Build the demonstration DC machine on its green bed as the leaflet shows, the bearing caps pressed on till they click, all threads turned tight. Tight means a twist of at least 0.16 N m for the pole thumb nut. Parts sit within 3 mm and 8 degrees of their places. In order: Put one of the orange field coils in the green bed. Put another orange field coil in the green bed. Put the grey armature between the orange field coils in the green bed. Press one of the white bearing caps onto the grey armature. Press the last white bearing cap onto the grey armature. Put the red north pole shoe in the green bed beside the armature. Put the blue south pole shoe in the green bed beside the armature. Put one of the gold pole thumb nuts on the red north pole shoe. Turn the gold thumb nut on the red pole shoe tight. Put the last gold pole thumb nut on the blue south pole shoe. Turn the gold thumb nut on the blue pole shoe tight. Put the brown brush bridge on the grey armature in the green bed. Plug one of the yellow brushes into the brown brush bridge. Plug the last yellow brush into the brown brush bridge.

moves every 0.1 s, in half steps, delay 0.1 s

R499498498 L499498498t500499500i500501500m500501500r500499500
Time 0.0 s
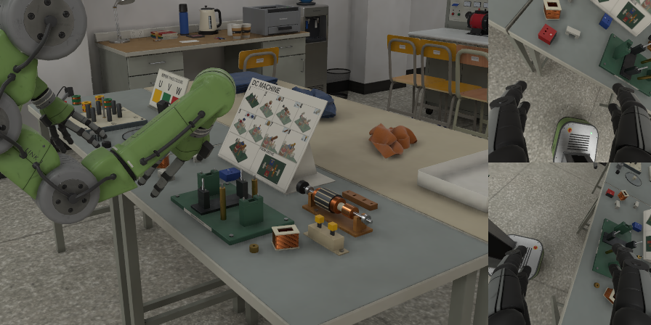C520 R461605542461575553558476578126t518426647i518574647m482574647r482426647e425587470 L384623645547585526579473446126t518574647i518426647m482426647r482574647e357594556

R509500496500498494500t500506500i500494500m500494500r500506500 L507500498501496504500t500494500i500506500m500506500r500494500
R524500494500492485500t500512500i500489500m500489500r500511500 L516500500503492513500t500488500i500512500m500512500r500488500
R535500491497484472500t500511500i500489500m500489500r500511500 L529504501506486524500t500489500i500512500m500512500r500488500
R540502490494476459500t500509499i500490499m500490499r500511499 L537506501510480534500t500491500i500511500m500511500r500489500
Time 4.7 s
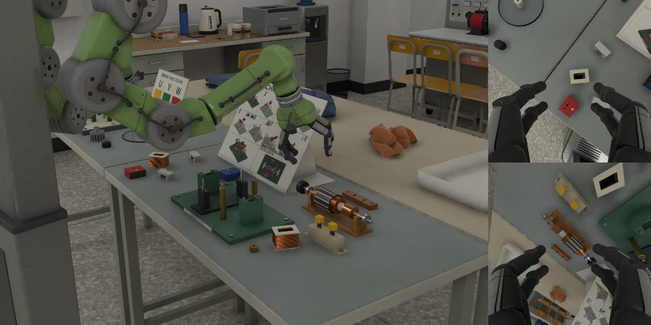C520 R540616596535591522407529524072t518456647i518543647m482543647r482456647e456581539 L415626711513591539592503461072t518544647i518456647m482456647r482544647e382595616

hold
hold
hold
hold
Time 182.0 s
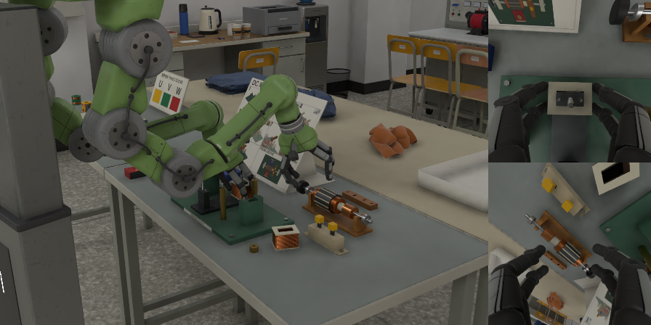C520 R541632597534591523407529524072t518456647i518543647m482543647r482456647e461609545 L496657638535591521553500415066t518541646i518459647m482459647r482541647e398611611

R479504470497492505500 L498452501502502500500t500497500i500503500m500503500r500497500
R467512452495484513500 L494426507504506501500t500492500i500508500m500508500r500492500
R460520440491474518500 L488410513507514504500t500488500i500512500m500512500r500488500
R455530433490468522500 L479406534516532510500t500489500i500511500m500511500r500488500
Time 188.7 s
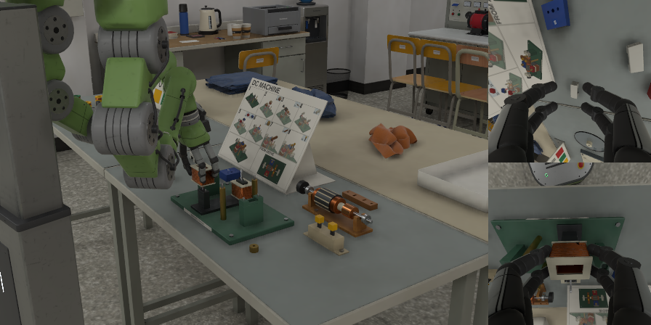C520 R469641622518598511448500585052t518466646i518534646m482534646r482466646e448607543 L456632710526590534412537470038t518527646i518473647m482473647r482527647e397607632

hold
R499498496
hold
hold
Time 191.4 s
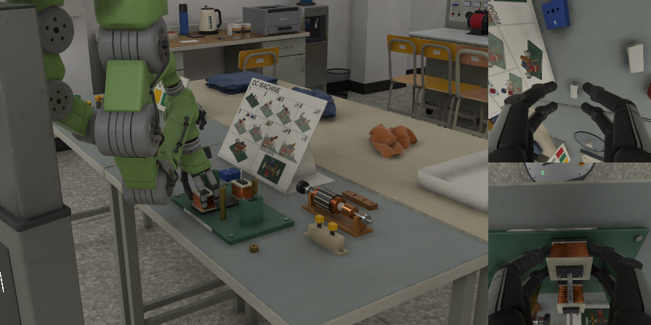C520 R469657622517598511447500585057t518463646i518537646m482537646r482463646e447613540 L456632710526590534412537470038t518527646i518473647m482473647r482527647e397607632

R500498498t500495500i500505500m500505500r500495500
hold
Rt500497500i500503500m500503500r500497500
R499488498
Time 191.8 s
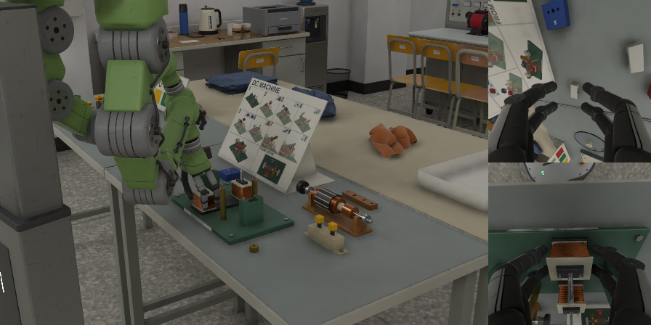C520 R470657622517598511447500585066t518459646i518541646m482541646r482459647e447613540 L456632710526590534412537470038t518527646i518473647m482473647r482527647e397607632

R498472500
R502448499500498500500i500501500m500501500r500499500
R507426498500494500500
R524416496503482497500e504464507 Le500502500
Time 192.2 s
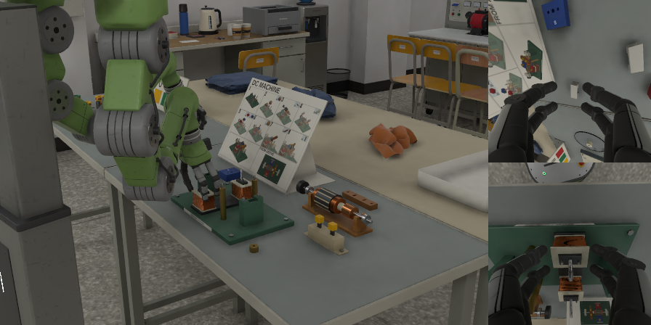C520 R470646622517598512445499584067t518459646i518541646m482541646r482459646e448609542 L456632710526590534412537470038t518527646i518473647m482473647r482527647e397607632

R545420493504464491500
R568432491507454487500
R584450488509450482500
R594466489508450477500
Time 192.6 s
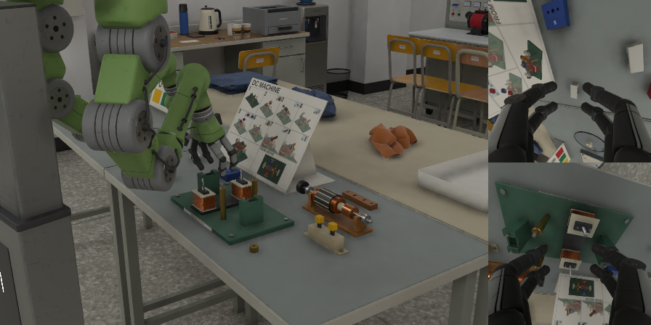C520 R484631621520595523422501562067t518459646i518542646m482542646r482458646e448605540 L456632710526590534412537470038t518527646i518473647m482473647r482527647e397608632

R598478488506450477500
R600490489500450477500
R602500489493452480500
R602508489488452482500
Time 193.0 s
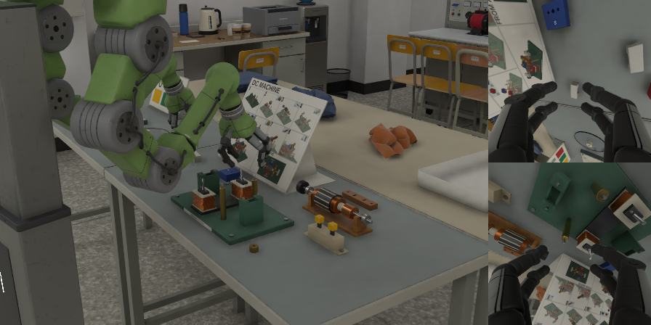C520 R507629619524592532405514529067t518459646i518542646m482542646r482458646e451604542 L456632710526590534412537470038t518527646i518473647m482473647r482527647e397608632

R601512491486452484500
R601516493478452488500
R601520493470452496500
R599522492466452506500
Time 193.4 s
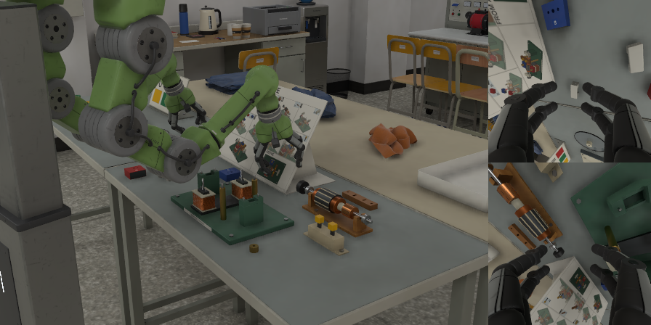C520 R529633618519595525403522490067t518459646i518542646m482542646r482458646e464600552 L456632710526590535412537470038t518527646i518473647m482473647r482527647e397608632

R595524493464452513500
R590524494467456514500
R584524495471460515500
R565526496481470511500
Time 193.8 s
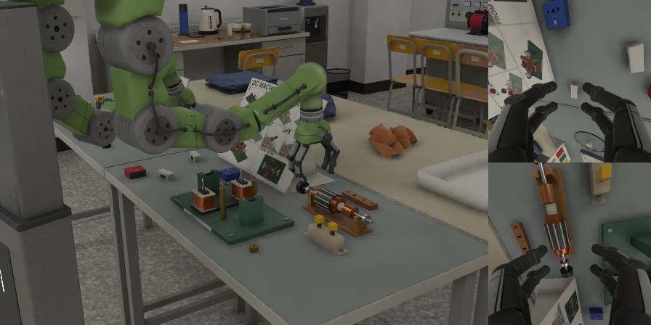C520 R549639616503600505411505454067t518459646i518542646m482542646r482458646e487586566 L456633710526590534412537470038t518527646i518473647m482473647r482527647e397608632

R538526495490484506500
R516520496496494501500
R502508499498498500500
hold
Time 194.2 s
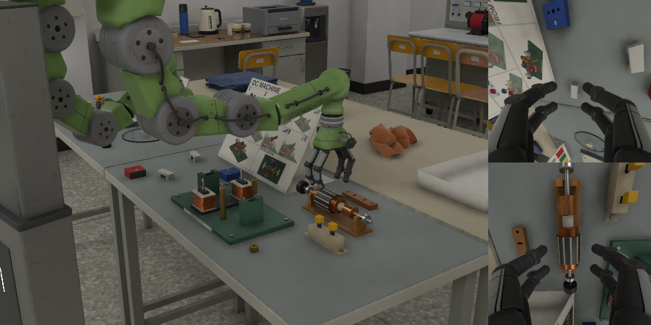C520 R555643616499600500415499447067t518459646i518542646m482542646r482458646e493583570 L456632710526590535412537470038t518527646i518473647m482473647r482527647e397608632

hold
hold
hold
R498520500e500498500 Le497488497
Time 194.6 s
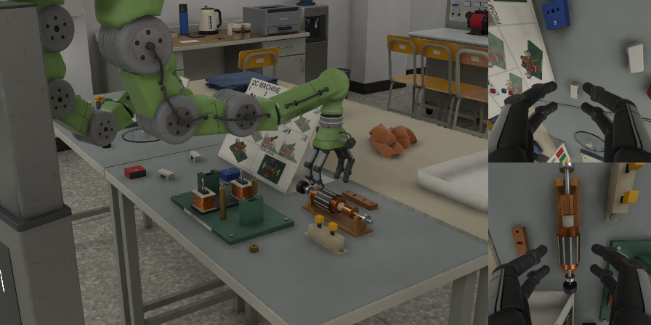C520 R555643616500600500415499447067t518459646i518542646m482542646r482458646e493583570 L456632710526590534412537470038t518527646i518473647m482473647r482527647e397608632

R499540498
R499552498500500498500
R499556498t500503500i500497500m500497500r500503500
R498550500t500508500i500492500m500492500r500508500
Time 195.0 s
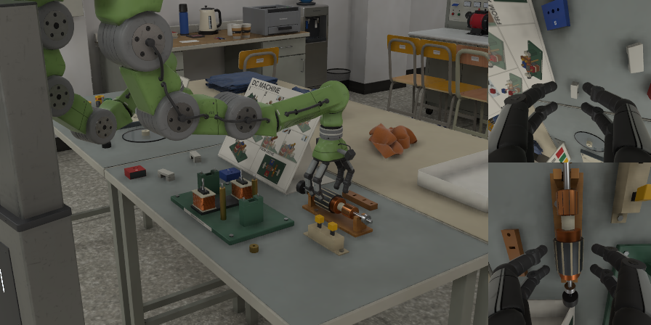C520 R555654616500600500415500447066t518459646i518541646m482541646r482459646e493586570 L456632710526590534412537470038t518527646i518473647m482473647r482527647e397606631

R499540498t500512500i500488500m500488500r500512500
R499520498t500512500i500488500m500488500r500512500
Rt500502500i500497500m500497500r500503500
Rt500508498i500487497m500487497r500513497
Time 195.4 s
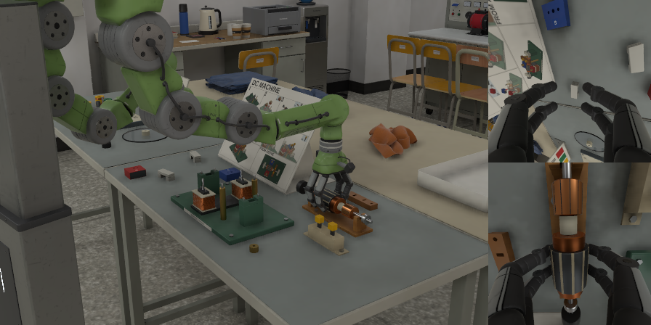C520 R555659616500600500415500447048t518468647i518532647m482532647r482468647e493588570 L456632710526590534412537470038t518527646i518473647m482473647r482527647e397606631

Rt500519494i500473491m500473491r500527491
Rt500526491i500465486m500465486r500536486
Ri500467487m500467487
hold
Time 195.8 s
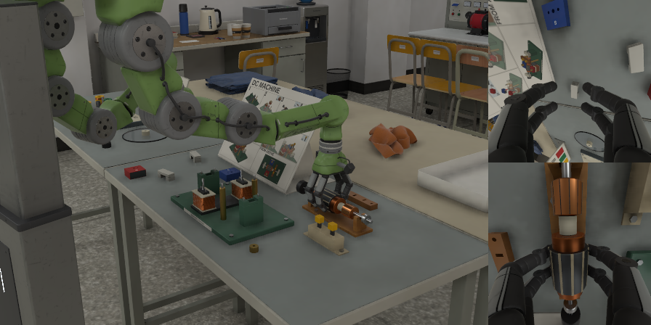C520 R555660616500600500415500447044t518470646i518529646m482529646r482470646e493588570 L456632710526590534412537470038t518527646i518473647m482473647r482527647e397606631

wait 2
R496474499
R490452499502500499500
R469424507510500492500
R444406508519500484500
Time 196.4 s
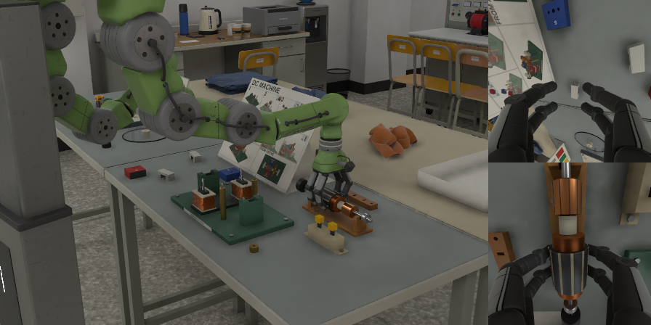C520 R554656616500600501415501447044t518470646i518529646m482529646r482470646e489589567 L457633710525590534412536470038t518527646i518473647m482473647r482527647e397606631

R421396511527500476500
R410402514533500469500
R403422516529500475500
R400440520523500483500
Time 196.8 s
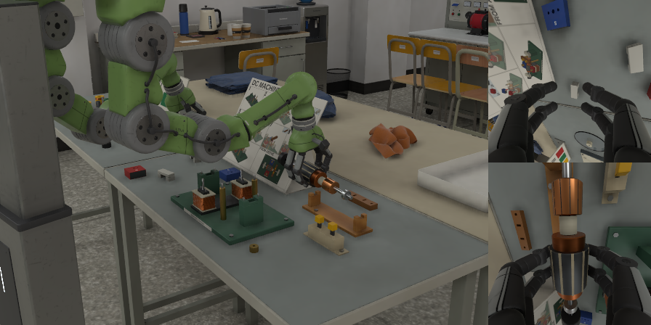C520 R540639618517597519417524450044t518470646i518530646m482529646r482470646e472596557 L456632710526590534412537470038t518527646i518473647m482473647r482527647e397606631

R399452522513500491500
R396464525502500499500t500523492i500466486m500466486
R392478526492500506500
R390490525484498514500
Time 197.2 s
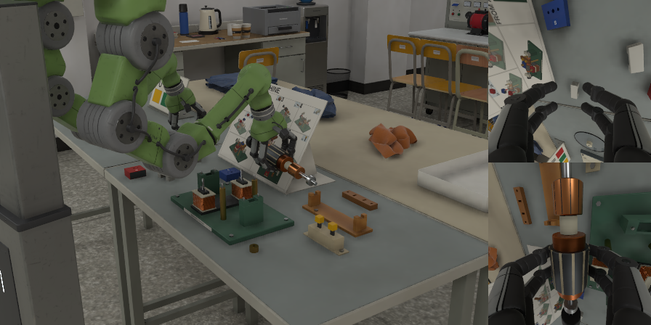C520 R518630623524593529419536453044t518470646i518530646m482530646r482470646e457599548 L456633710526590534412536470038t518527646i518473647m482473647r482527647e397606631

R392504526473498524500
R398518527465500530500
R411534525470500527500
R425544520479500519500
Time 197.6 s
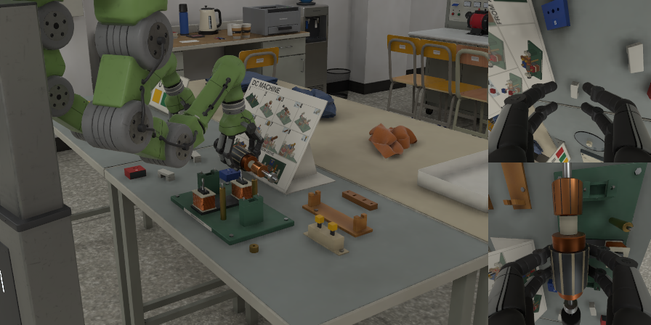C520 R492634628507599508415510448044t518470646i518530646m482530646r482470646e456594557 L456632710526590535412537470038t518527646i518473647m482473647r482527647e397606631

R452544510489500512500
R479532503
R495514497
hold
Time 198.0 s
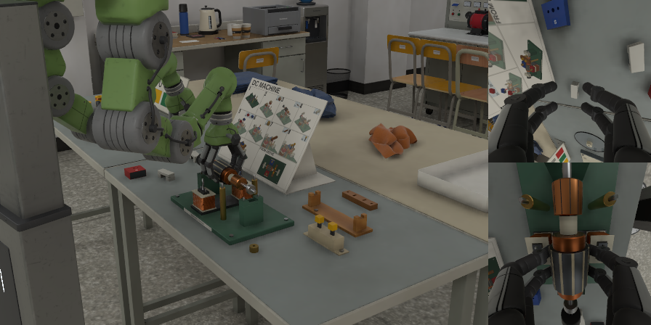C520 R483645630500600500415500447044t518470646i518530646m482530646r482470646e456597559 L456633710526590534412537470038t518527646i518473647m482473647r482527647e397606631

hold
hold
hold
R498490500
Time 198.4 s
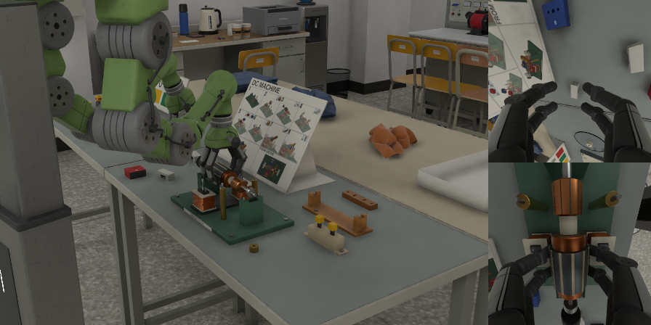C520 R483645630500600501415500447044t518470646i518530646m482530646r482470646e456597559 L456633710526590534412537470038t518527646i518473647m482473647r482527647e397606631

R498494500
R498498500499498498500
R497502497
R497502497498500500500
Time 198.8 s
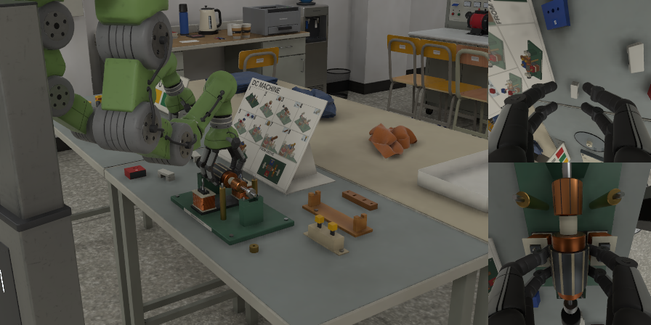C520 R483646631500600500415501447044t518470646i518530646m482530646r482470646e456597559 L456633710526590534412537470038t518527646i518473647m482473647r482527647e397606631

R499502498
R500500498
R499500498
R499498498
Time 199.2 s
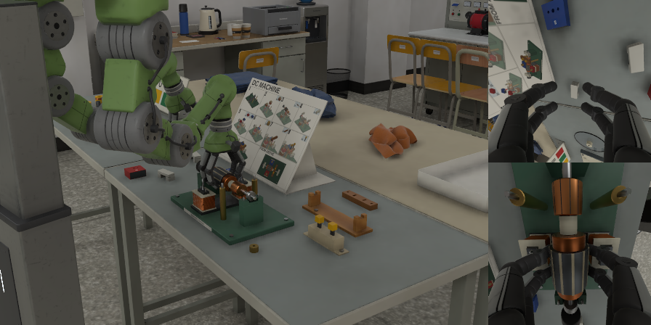C520 R483649630500600500415500447044t518470646i518530646m482530646r482470646e456598559 L456633710526590534412537470038t518527646i518473647m482473647r482527647e397606631

R498498500
R498498500
R499498498
R499500498
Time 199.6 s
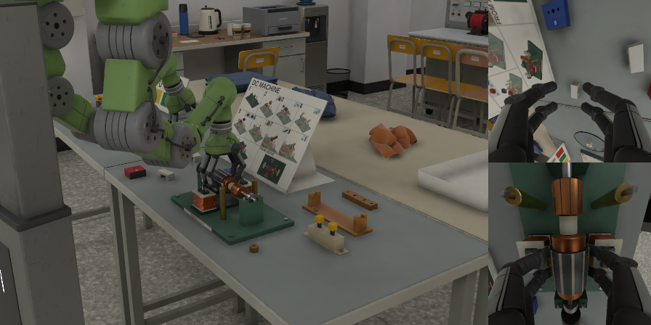C520 R483650630500600500415500447043t519470646i518530646m482529646r482470646e456599559 L456632710526590534412537470038t518527646i518473647m482473647r482527647e397606631

R499502498
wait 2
R499508498t500512497i500482495m500482495r500518495
R499506498t500499500i500499500m500499500r500501500
Ri500501500m500501500r500499500
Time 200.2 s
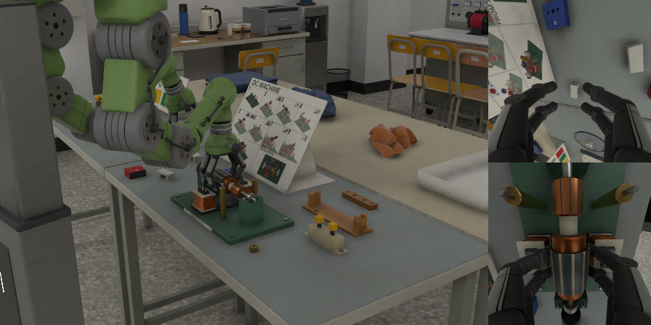C520 R483650631500600500415501447044t519470646i518531646m482530646r482470646e456599559 L456632710526590535412537470038t518527646i518473647m482473647r482527647e397606631

Rt500498500i500501500m500501500r500498500
Rt500498500i500501500m500501500r500498500
Rt500497500i500502500m500502500r500497500
Rt500494500i500507500m500507500r500493500
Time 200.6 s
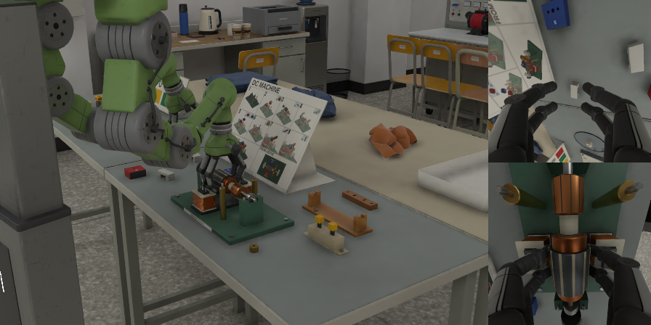C520 R483651631500600500415500447049t519467646i518532646m482532646r482468646e456599559 L456633710526590534412537470038t518527646i518473647m482473647r482527647e397606631

hold
Rt500495501r500495501
Rt500495501i500505501m500505501r500495501
R499498498t500494501i500505501m500505501r500494501 L500500502
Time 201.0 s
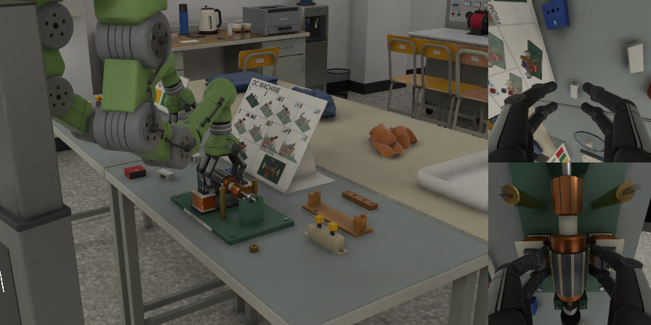C520 R483650631500600500415500447055t519464646i518536646m482535646r482465646e456599559 L455632710526590534412537470038t518527646i518473647m482473647r482527647e397606631

R499482498i500506501m500506501 L501504519500500506500
R500462498t500501501i500499501m500499501r500502501 L503512538499498512500
R504442499t500506500i500495500m500495500r500506500 L506532557496496524500
R516432496t500511500i500489500m500490500r500510500 L509552570494496531500
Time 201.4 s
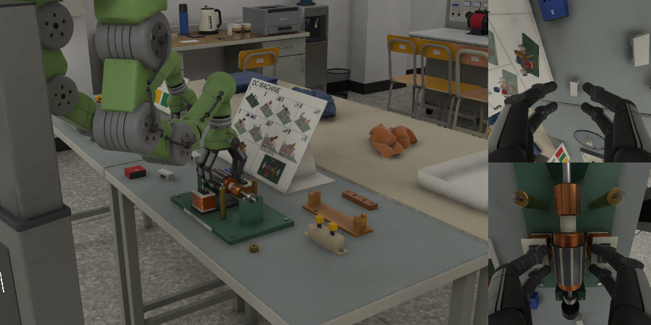C520 R483643630501600500415500447058t519463647i518537647m482537647r482463647e456596560 L456637718516593533409527468038t518527646i518473647m482473647r482527647e402603639

R542438490502500499500t500510498i500485497m500485497r500514497 L509566568493494535500
R570448483505500497500t500502500i500498500m500498500r500502500 L508570558493494533500
R588454471505500497500t500502500i500497500m500497500r500503500 L505558538497496526500
R594456464505500495500t500500501i500502501m500502501r500498501e532472498 L501540521500498516500
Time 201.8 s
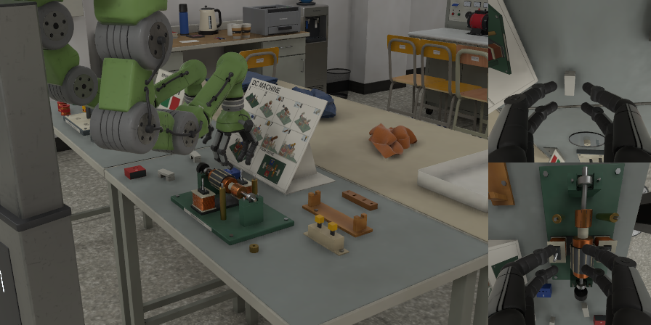C520 R497631628502600503415503447043t519470646i518529646m482529646r482471646e460590560 L457651731492596527407503463038t518527646i518473647m482473647r482527647e414594652

R593460458506500493500t500501500e530476495 L499520506
R593460454506500491500e531482493
R592462449504500491500e529482493 Le500500500
R590462447504500491500
